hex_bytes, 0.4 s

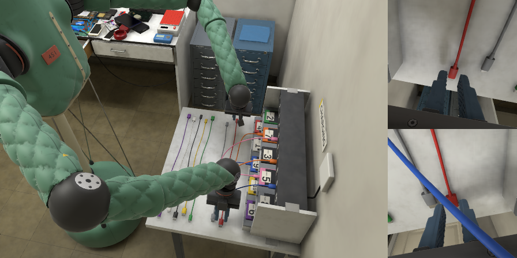R 68 1048 483, -6 95 -30, 98 0 -20, 21. L 167 1048 960, 6 95 30, -98 0 20, 17. Base. Camera 1080, -2 76 65, 100 3 0

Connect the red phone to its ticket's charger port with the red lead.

8357FE89C800800800CFC82E80C8A2800800800D91800800800
